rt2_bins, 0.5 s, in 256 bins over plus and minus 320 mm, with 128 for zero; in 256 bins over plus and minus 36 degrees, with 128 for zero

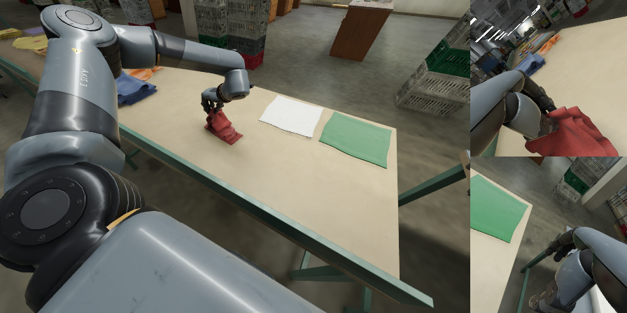R 529 -365 1000, 0 0 -100, 94 -33 0, 70, tips 17 4 123, 27 90 125, 6 90 124, -16 90 121. L 589 393 896, 6 24 -97, -21 -95 -25, 5, tips 17 -35 124, 24 -56 125, 6 -56 125, -13 -49 121. Base. Head 28 52. Camera 117 35 1308, 54 29 -79, 47 -88 0

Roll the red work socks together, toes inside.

0 128 128 128 128 128 128 69 128 128 128 128 128 128 128 128 128 128 128 128 126 132 143 112 132 99 253 128 128 128 128 128 128 128 128 128 128 128 128 128 128 128 128 128
